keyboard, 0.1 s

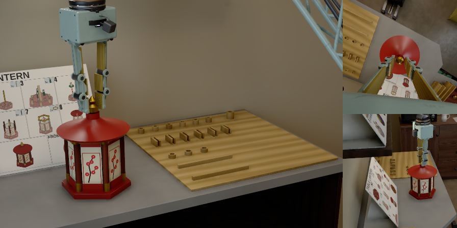R -207 431 1412, 0 100 0, -73 0 -69, 39. Camera 675, 0 31 95, 100 0 0

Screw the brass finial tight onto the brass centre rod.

> f1 x39
